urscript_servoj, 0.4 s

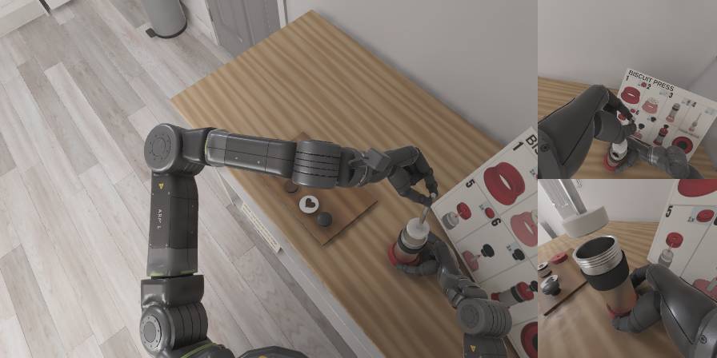R joints 71 14 -62 74 -91 48 -151, 555 126 882, -38 67 -64, 86 51 1, 58, tips 16 9 124, 24 80 126, 6 84 125, -10 43 56, -22 41 51. L joints 132 55 -95 108 83 -57 102, 548 141 1173, 29 -71 -65, -93 -38 0, 0, tips 15 -36 124, 17 -56 126, 6 -45 63, -10 -43 56, -22 -42 51. Torso joints 207. Base. Camera 224 -10 1804, 16 47 -87, 84 -52 -13
servoj([1.2471, 0.2465, -1.0908, 1.2944, -1.5874, 0.8345, -2.6380]) # right
rq_move(101) # right
set_thumb([0.016, 0.009, 0.124]) # right
set_index([0.024, 0.080, 0.126]) # right
set_middle([0.006, 0.084, 0.125]) # right
set_ring([-0.010, 0.043, 0.056]) # right
set_little([-0.022, 0.041, 0.051]) # right
servoj([2.3117, 0.9550, -1.6531, 1.8913, 1.4479, -0.9920, 1.7839]) # left
rq_move(255) # left
set_thumb([0.015, -0.036, 0.124]) # left
set_index([0.017, -0.056, 0.126]) # left
set_middle([0.006, -0.045, 0.063]) # left
set_ring([-0.010, -0.043, 0.056]) # left
set_little([-0.022, -0.042, 0.051]) # left
set_torso([0.207])
set_base([0.000, 0.000, 0.0000])

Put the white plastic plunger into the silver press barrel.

servoj([1.2482, 0.2456, -1.0927, 1.2925, -1.5884, 0.8378, -2.6337]) # right
rq_move(142) # right
set_thumb([0.018, 0.031, 0.122]) # right
set_index([0.023, 0.070, 0.124]) # right
set_middle([0.006, 0.073, 0.124]) # right
set_ring([-0.010, 0.043, 0.055]) # right
set_little([-0.021, 0.041, 0.052]) # right
servoj([2.3059, 0.9445, -1.6614, 1.9033, 1.4244, -0.9811, 1.8143]) # left
set_thumb([0.016, -0.044, 0.122]) # left
set_index([0.018, -0.047, 0.123]) # left
set_middle([0.006, -0.045, 0.062]) # left
set_little([-0.021, -0.041, 0.051]) # left
set_base([0.000, 0.000, -0.0002])
